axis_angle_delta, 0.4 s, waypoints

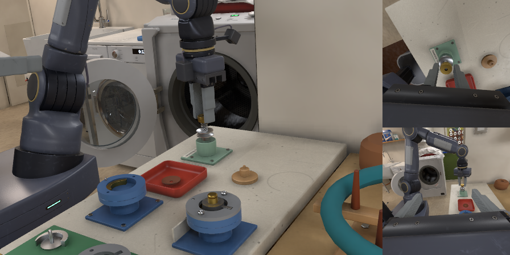R 399 -115 274, -18 97 -15, 98 17 -3, 110. L 439 270 91, 1 0 -100, 92 -38 1, 31. Camera 975 -435 368, -60 74 -32, 79 60 -8

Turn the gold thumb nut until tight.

right position: 0.0 0.0 0.0; rotation: -0.05 -1.00 -0.07 0.1
left position: 0.0 0.0 0.0; rotation: -0.01 0.00 1.00 54.3
